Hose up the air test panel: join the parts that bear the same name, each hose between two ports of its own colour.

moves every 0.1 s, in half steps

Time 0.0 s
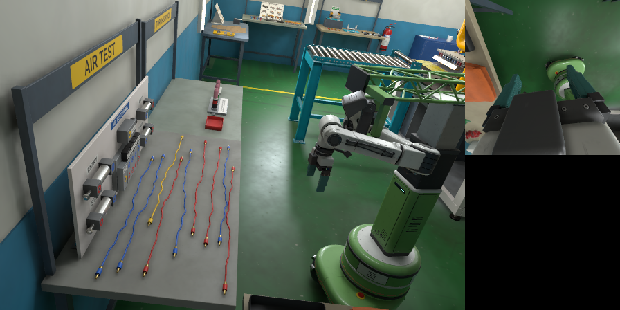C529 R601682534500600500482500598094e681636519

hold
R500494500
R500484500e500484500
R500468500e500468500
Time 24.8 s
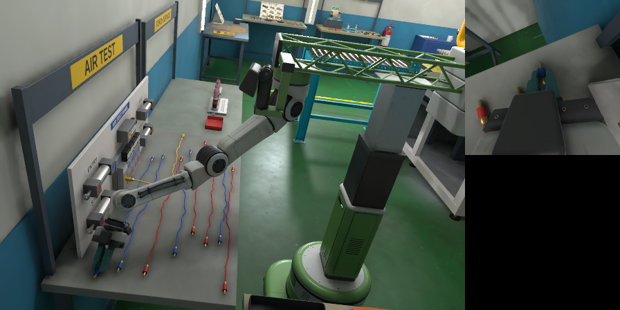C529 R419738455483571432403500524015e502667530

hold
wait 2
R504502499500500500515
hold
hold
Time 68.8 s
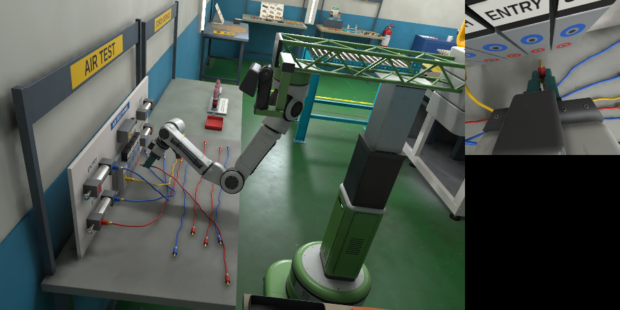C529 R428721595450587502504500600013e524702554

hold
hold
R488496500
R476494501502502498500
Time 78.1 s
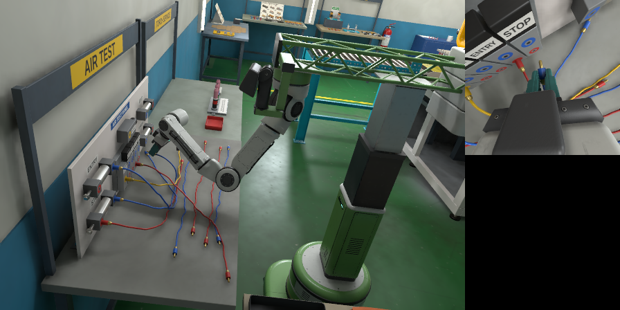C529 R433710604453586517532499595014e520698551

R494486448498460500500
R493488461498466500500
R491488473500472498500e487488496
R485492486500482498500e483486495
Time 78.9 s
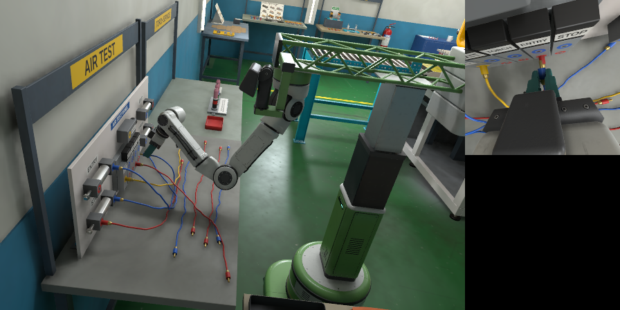C529 R428707595450587502504500600014e517696550

hold
R500500500
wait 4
R490498500
R478498502500500502500
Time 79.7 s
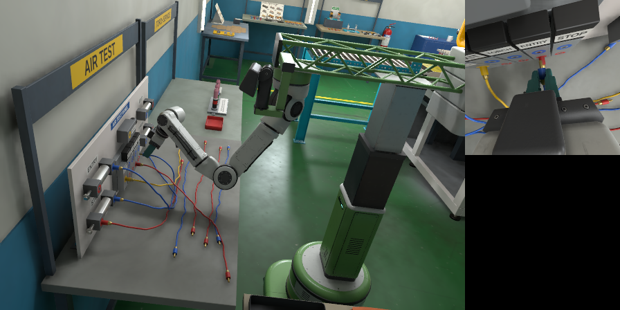C529 R427707595450587502504500600014e516695550

R476498502
R482498501
R486498499
R490498500
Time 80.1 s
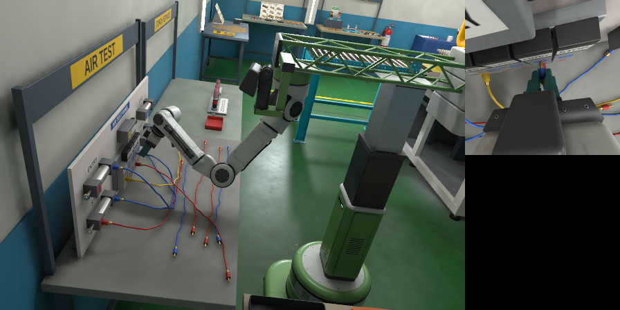C529 R423707595450587502504500600014e514693550

R494498501
R496498501
hold
hold
R490498500
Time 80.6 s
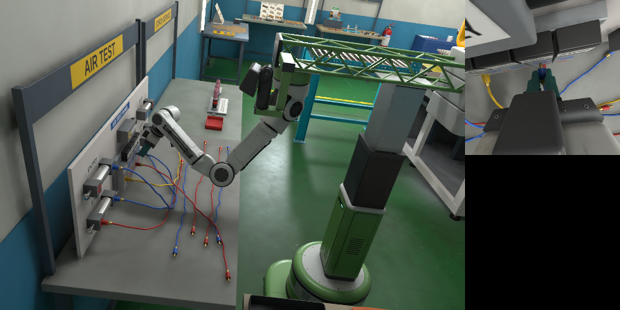C529 R423707595450587502504500600014e513693551

R482498501
R474498501500498502500
R472498501
R467498500
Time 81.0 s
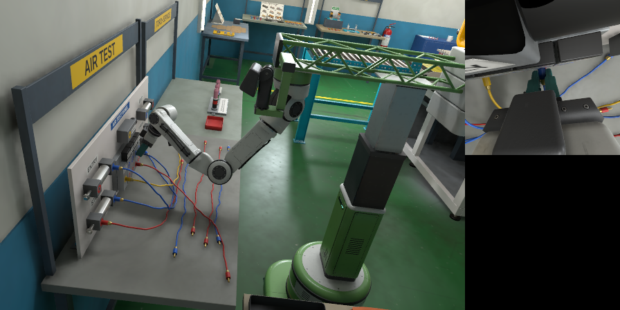C529 R420707595452588502503500600014e511691551

R471498499
R471498499
R474498501
R484498499500500510500
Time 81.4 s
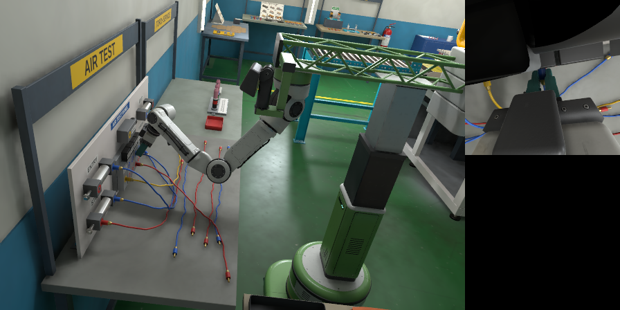C529 R420707595453588501503500600014e509690551

R496496499
R502496500
R504496499
R504496501
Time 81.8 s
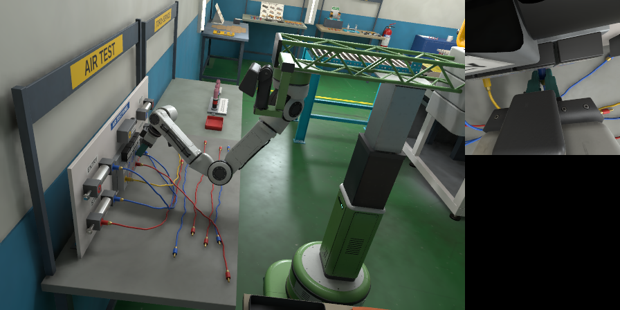C529 R420707595450587502503500600014e511692551

hold
hold
R504496499500500500512
hold
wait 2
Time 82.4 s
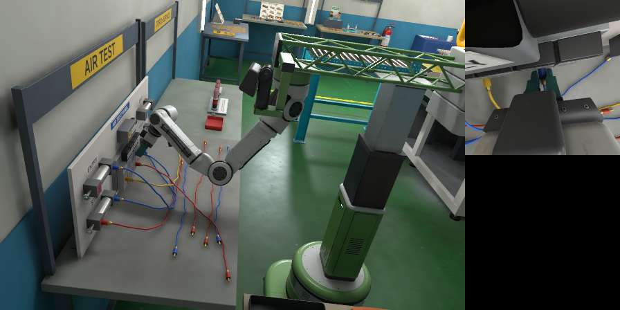C529 R420706595450587502503500600021e511692551

hold
hold
R502498502
R506492501
R518480499500498500500
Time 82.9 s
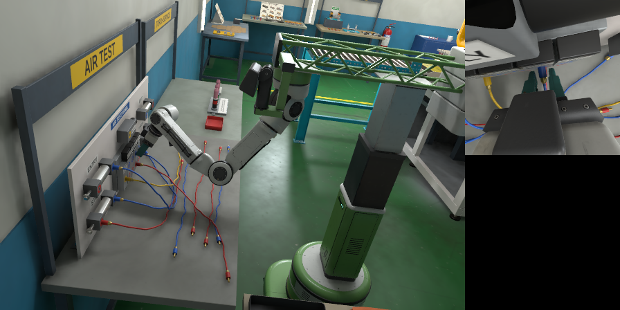C529 R421706595450587502503500600026e512692551

R535468491500494500500
R555468479500486500500e520510486
R572476460500474500500
R583488444500468500500
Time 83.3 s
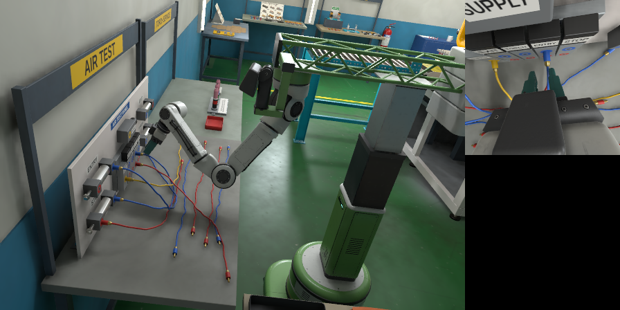C529 R431700591450586497493500600026e516694549

R587500431500466500500
R589510422500466498500
R588514418500468498500e586542500
R579512420500472500500e577524475
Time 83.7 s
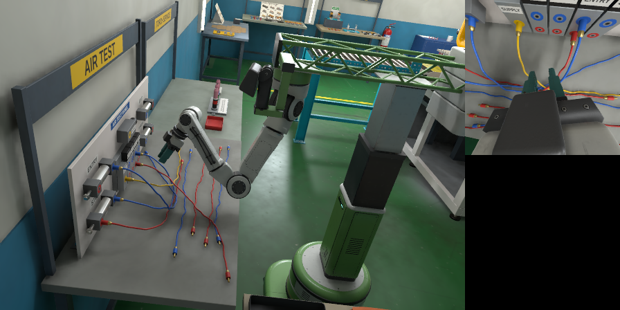C529 R449701575452586485470499595026e532704549

R568510428500476500500e562500441
R563512433500478498500e556486428
R568514428500476498500e565486435
R576514418500474498500e581494454
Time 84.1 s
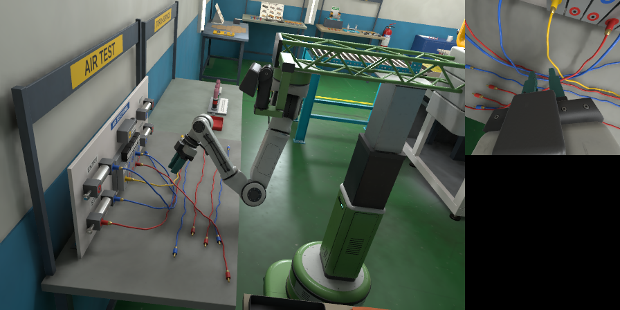C529 R461703563454586479457499590026e546703537

R581514411500472498500e591504475
R581514410500470498500e594506490
R578516408500470498500e595504494
R578514406500470498500e595496494
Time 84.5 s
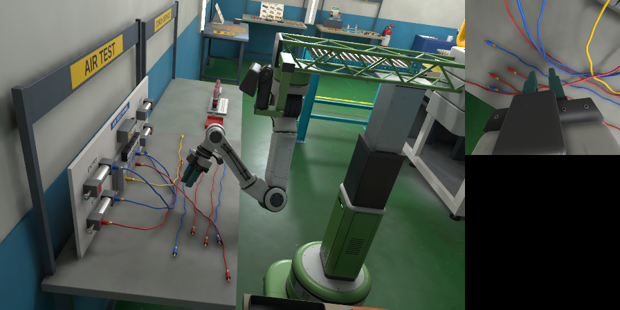C529 R480706542460586468437499578026e566704533

R576514406500470498500
R576516406500468500500
R574518405500468500500
R574516405500468498500
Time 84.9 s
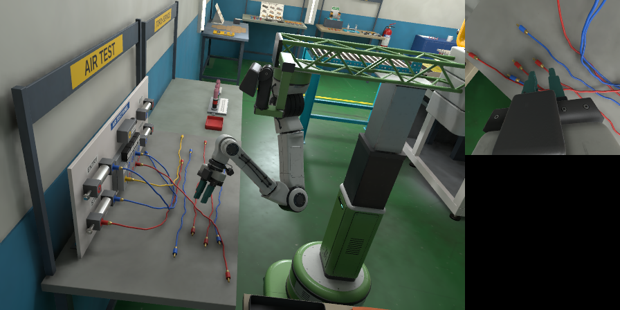C529 R495710522468586460421499562026e586702533

R571516403500468498500
R569518403500468500500
R567520404502468500500
R567520402500468500500
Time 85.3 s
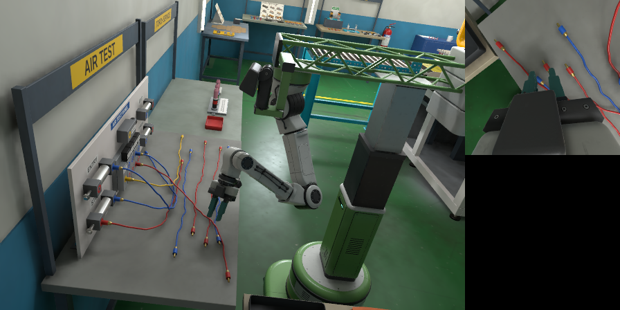C529 R508713505477586455411499545026e598699535

R565522400500468500500
R563524401500466500500
R557526402500466500500
R551528405500464500500
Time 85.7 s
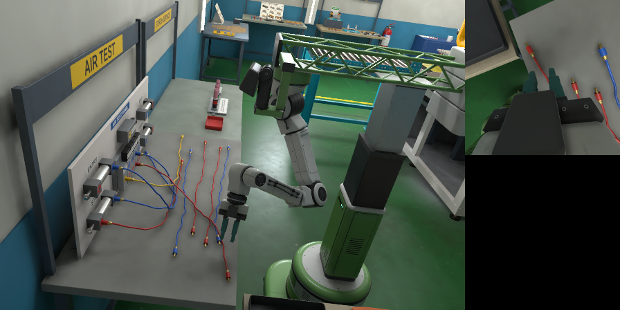C529 R523719481490587451402499519026e603698537

R539530417500462498500
R524532432498462498500
R505534452498468500500
R492532469500476500500
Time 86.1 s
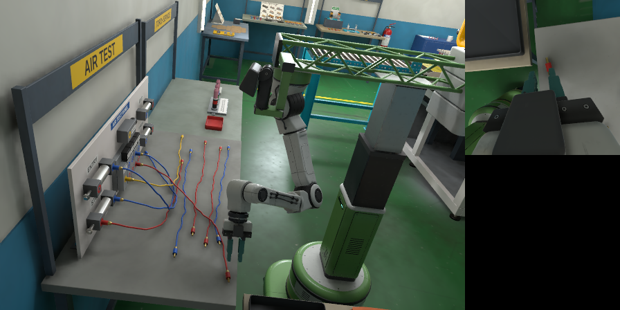C529 R529726466503587450400500493026e597699535

R485524485500486500500
R485514495
R490506500498498500500
hold
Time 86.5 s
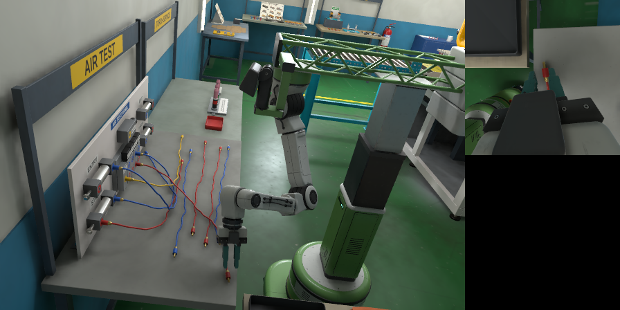C529 R526729464506587450401500487026e593700534

hold
hold
R498508500
R494518501
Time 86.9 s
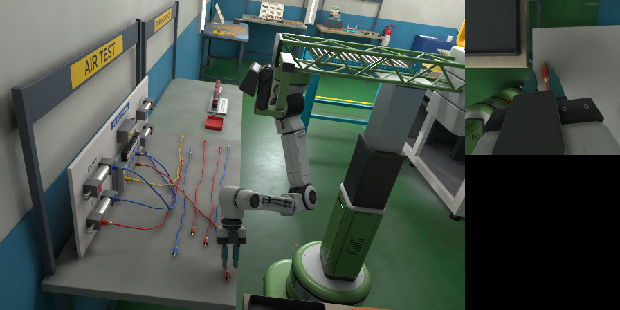C529 R526731464507586450401500486026e593700534

R492532501
R492538501
R496532501e496504503
R498520500
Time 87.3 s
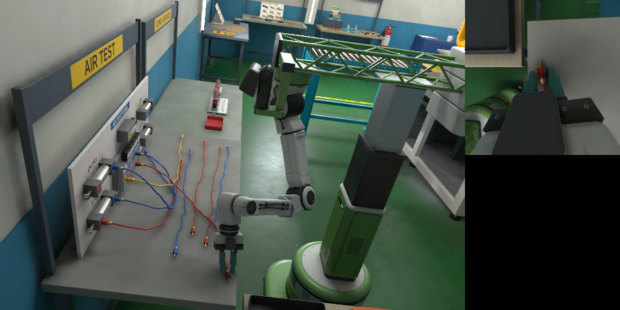C529 R524737464507586450401500486026e592702536

hold
R500502500
hold
R500500500502500500474
hold
